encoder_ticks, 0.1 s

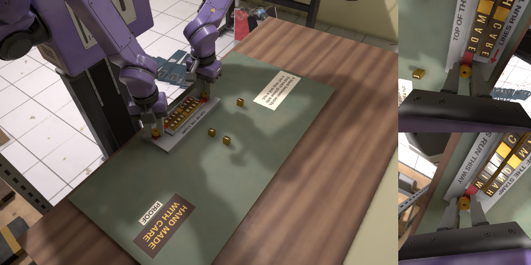R joints 151 -15 20 125 13 -27 71, 379 -110 52, 0 0 -100, 71 70 0, 24. L joints 102 38 67 120 -65 -85 -159, 397 96 51, 0 0 -100, -99 -11 0, 24. Torso joints 712. Camera 871 -423 687, -46 46 -76, 76 64 -8
3766,1881,2274,3467,2196,1741,2857,24,3204,2482,2808,3410,1308,1081,235,24,712

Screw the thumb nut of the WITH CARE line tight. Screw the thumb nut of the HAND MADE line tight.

3765,1881,2273,3466,2198,1741,2859,13,3203,2482,2809,3410,1307,1081,231,14,712
